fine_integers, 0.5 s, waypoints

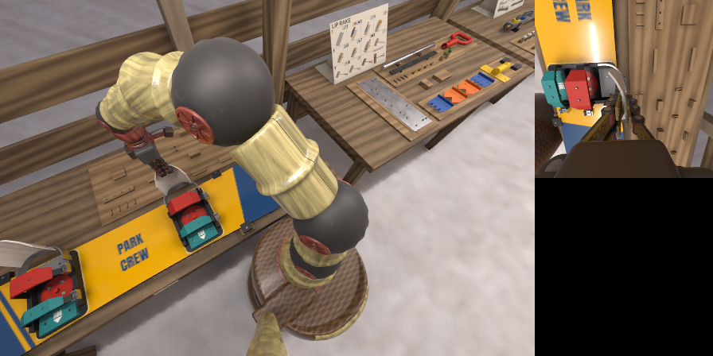R 557 219 212, 6 -1 -100, 100 -8 6, 7. Base. Camera 30 157 864, 38 -29 -88, -59 -81 1
55682,21918,21249,22738,21024,583,688,0,0,0

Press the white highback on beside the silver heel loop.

55665,21891,21273,22787,20913,627,1804,-11,-41,-2
